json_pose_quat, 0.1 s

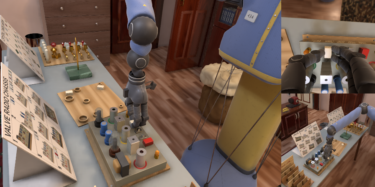R 766 34 81, 0 4 -100, 0 100 4, 15, tips 0 -20 175, 15 18 178, -15 18 177. Base. Camera 1089 617 651, -42 -72 -55, -89 46 8
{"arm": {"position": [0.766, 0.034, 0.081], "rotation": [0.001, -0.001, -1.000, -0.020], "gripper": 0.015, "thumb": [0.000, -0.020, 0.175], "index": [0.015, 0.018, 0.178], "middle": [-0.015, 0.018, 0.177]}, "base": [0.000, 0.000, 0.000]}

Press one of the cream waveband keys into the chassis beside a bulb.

{"arm": {"position": [0.766, 0.033, 0.080], "rotation": [0.002, -0.001, -1.000, -0.020], "gripper": 0.001, "thumb": [0.000, 0.009, 0.162], "index": [0.015, -0.007, 0.167], "middle": [-0.015, -0.006, 0.167]}}
